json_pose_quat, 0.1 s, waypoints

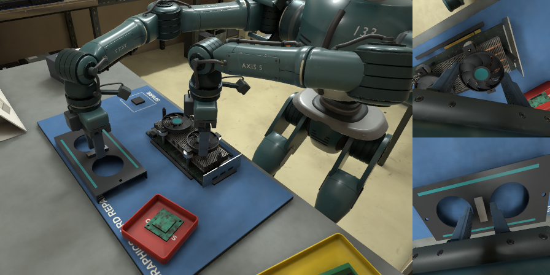R 614 -276 54, -1 1 -100, 7 100 1, 33. L 423 -112 81, 0 0 -100, 67 74 0, 76. Base. Camera 833 283 544, -57 -53 -63, -71 70 5
{"right": {"position": [0.614, -0.276, 0.054], "rotation": [0.003, -0.037, -0.999, -0.004], "gripper": 0.033}, "left": {"position": [0.423, -0.112, 0.081], "rotation": [0.001, -0.360, -0.933, -0.001], "gripper": 0.076}, "base": [0.000, 0.000, 0.000]}

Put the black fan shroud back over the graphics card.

{"right": {"position": [0.613, -0.276, 0.050], "rotation": [0.001, -0.036, -0.999, -0.003]}, "left": {"position": [0.424, -0.113, 0.076], "rotation": [0.002, -0.362, -0.932, -0.001], "gripper": 0.066}}
